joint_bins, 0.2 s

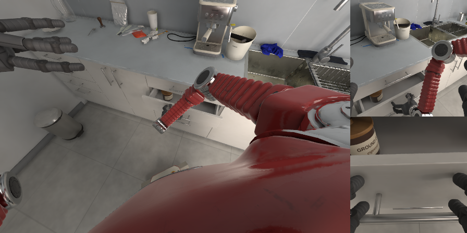R joints 67 13 -130 77 -154 88 58, 529 -230 693, 59 -60 -54, -71 -70 0, 105, tips 18 -60 147, 18 60 146, -18 59 147, -18 -60 146. L joints 46 27 -8 122 -85 81 -104, 447 72 1245, 18 -95 -27, -98 -19 2, 126, tips 18 74 147, 18 -74 147, -18 -74 147, -18 74 147. Torso joints 470. Camera 88 -29 1380, 48 -23 -84, -43 -90 0

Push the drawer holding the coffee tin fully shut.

131 135 128 115 126 110 119 208 128 128 128 128 128 128 128 128 128 128 128 128 128 128 128 128 128 128 128 255 128 128 128 128 128 128 128 128 128 128 128 128 128
